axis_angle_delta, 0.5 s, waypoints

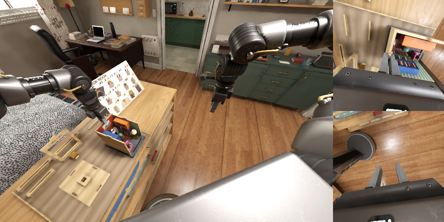R 421 -361 320, 0 0 -100, 76 -65 0, 37. L 613 191 192, 0 0 -100, -65 -76 0, 5. Base. Head -18 48. Camera 126 -26 719, 63 -21 -74, -31 -95 0

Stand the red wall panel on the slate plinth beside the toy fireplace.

right position: -0.1 0.2 0.1
left position: 0.0 0.0 -0.7; rotation: -0.65 -0.66 -0.38 0.2; gripper: 0.0
base: 0.0 0.0 0.0
head: 0.1 0.0
